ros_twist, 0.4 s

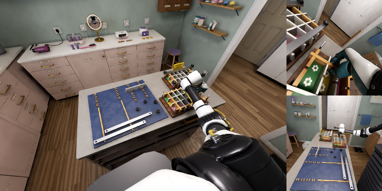R 397 -676 69, 1 -5 -100, -8 -100 5, 9, tips 14 35 125, 24 58 126, 6 59 125, -10 43 56, -22 42 51. Base. Head -26 48. Camera 63 -41 674, 60 -29 -75, -44 -90 0

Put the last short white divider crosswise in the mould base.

twist: {linear: {x: 0.000, y: 0.000, z: 0.000}, angular: {x: 0.00, y: 0.00, z: 0.00}}
gripper: {position: 0.024}
thumb: {thumb_x: 0.002, thumb_y: -0.015, thumb_z: 0.000}
index: {index_x: 0.000, index_y: 0.019, index_z: -0.001}
middle: {middle_x: 0.000, middle_y: 0.012, middle_z: 0.003}
ring: {ring_x: 0.000, ring_y: -0.007, ring_z: 0.015}
little: {little_x: 0.000, little_y: -0.004, little_z: 0.011}
cmd_vel: {linear: {x: 0.000, y: 0.000}, angular: {z: 0.000}}
head: {pan: 0.00, tilt: 0.00}
